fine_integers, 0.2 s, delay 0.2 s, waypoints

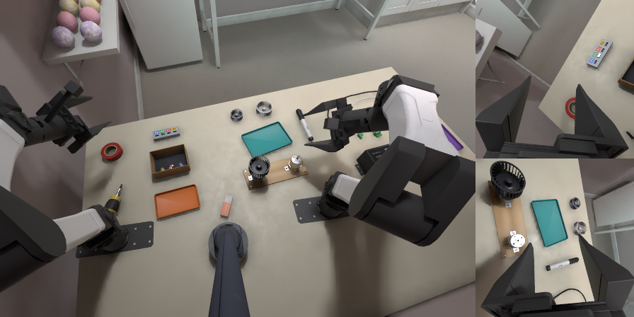R 235 -246 150, 46 58 -67, 77 11 62, 75. L 361 303 175, 70 -31 -64, -70 -44 -56, 75. Camera -94 -10 628, 49 -7 -87, -15 -99 0
23469,-24583,14982,16509,23023,12487,7500,36148,30252,17509,-22032,15573,-12379,7500

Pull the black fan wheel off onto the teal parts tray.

21505,-20482,15070,9174,27286,9562,7500,36148,30252,17509,-22032,15573,-12379,7500
